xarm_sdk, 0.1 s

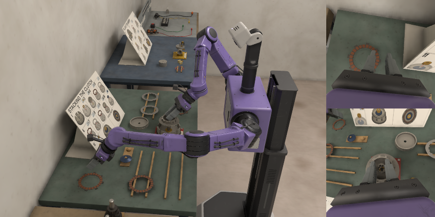R 420 10 127, 69 18 -70, 25 -97 -1, 27. L 737 329 59, 62 -5 -79, -8 -100 0, 30. Base. Camera 332 1481 1065, 7 -85 -52, -100 -8 1
right.set_servo_cartesian([419.9, 9.6, 126.6, -179.4, -45.3, 13.8])
right.set_gripper_position(243)
left.set_servo_cartesian([737.1, 329.4, 59.2, 179.9, -38.1, -4.3])
left.set_gripper_position(272)
base.move(0.0, 0.0, 0.0)

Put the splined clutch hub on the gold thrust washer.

right.set_servo_cartesian([419.5, 10.8, 113.2, -179.4, -45.3, 13.8])
right.set_gripper_position(143)
left.set_servo_cartesian([737.0, 329.4, 59.3, 179.9, -38.1, -4.3])
